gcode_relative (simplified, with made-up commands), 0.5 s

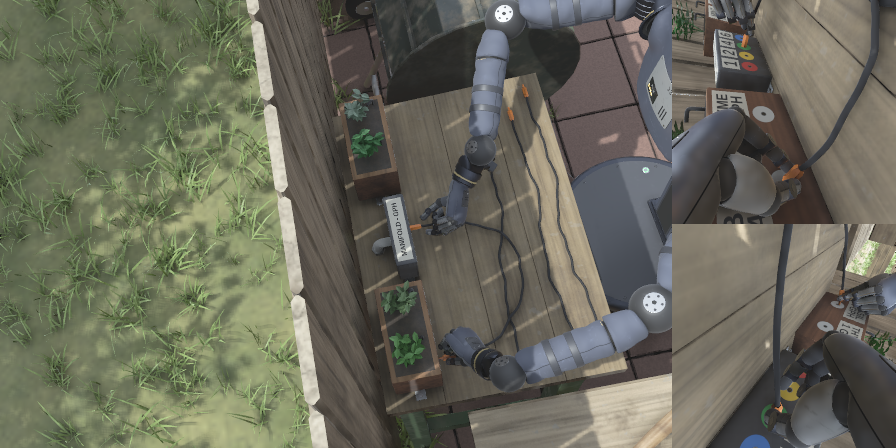R 670 83 47, 87 -1 -49, -9 98 -18, 11, tips 15 28 125, 15 66 125, 7 43 74, -10 41 66, -21 39 59. L 698 410 52, 56 1 -83, -2 100 0, 0, tips 15 -36 125, 16 -56 126, 6 -45 63, -10 -43 56, -22 -42 51. Base. Camera 764 845 1894, 6 -40 -91, -97 18 -15

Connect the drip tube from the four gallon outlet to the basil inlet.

T1 G91 G1 X0.0 Y0.0 Z0.0 A0.0 B0.0 C0.0 S11.3
T2 G91 G1 X7.6 Y1.2 Z0.7 A0.0 B0.0 C0.0 S0.6
T2 M100 (thumb) 1.3 -12.7 -8.1
T2 M100 (index) 3.0 13.9 -9.8
